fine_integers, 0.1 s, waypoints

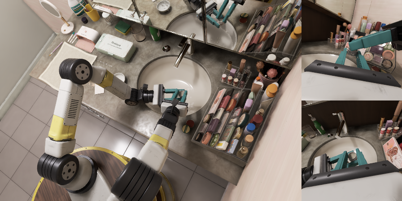R 687 165 927, 64 55 -54, 65 -76 1, 30. L 689 167 894, 79 -61 0, -61 -79 0, 33. Camera 531 -258 1937, 2 44 -90, 80 -54 -25
68684,16540,92732,-23392,-8716,-12883,3033,68901,16704,89415,18426,-6263,18447,3281

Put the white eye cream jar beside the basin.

68645,16579,92741,-23406,-8629,-12898,887,68960,16708,89414,18425,-6283,18475,0
